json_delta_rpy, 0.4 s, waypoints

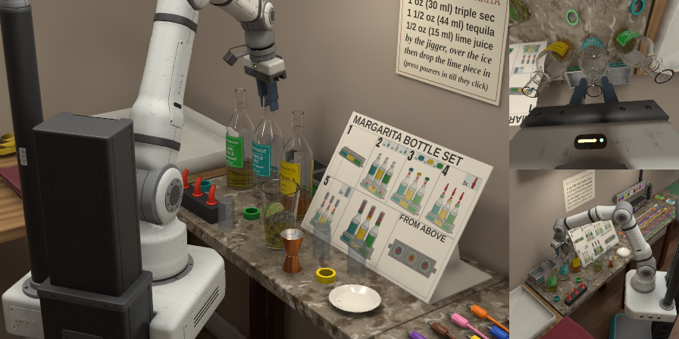R 610 -67 259, 13 -10 -99, 60 80 1, 28. Base. Camera -1195 -641 865, 88 30 -38, 32 -95 0

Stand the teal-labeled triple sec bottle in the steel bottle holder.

{"arm": {"position": {"x": 65.8, "y": 3.2, "z": 63.5}, "rotation": {"roll": 0.2, "pitch": -0.4, "yaw": 5.0}, "grip": 0.00}, "base": {"forward": -0.3, "left": 0.0, "turn_left": 0.0}}
